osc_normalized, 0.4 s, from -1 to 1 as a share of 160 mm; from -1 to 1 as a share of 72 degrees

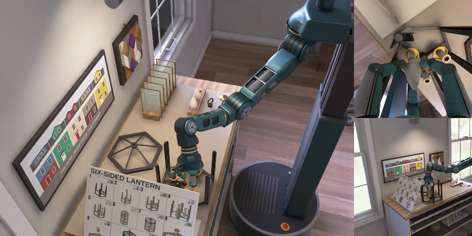R 391 505 974, 3 -5 -100, 49 -87 6, 34, tips 0 -25 152, 22 13 152, -22 13 152. Base. Camera 174 1265 2116, 23 -66 -71, -95 -30 -3

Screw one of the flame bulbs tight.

[-0.006, -0.001, 0.001, 0.002, 0.008, 0.156, 0.54, 0.000, 0.000, 0.000, 0.000, 0.000, 0.000, 0.000, 0.000, 0.000, 0.000, 0.000, 0.000]
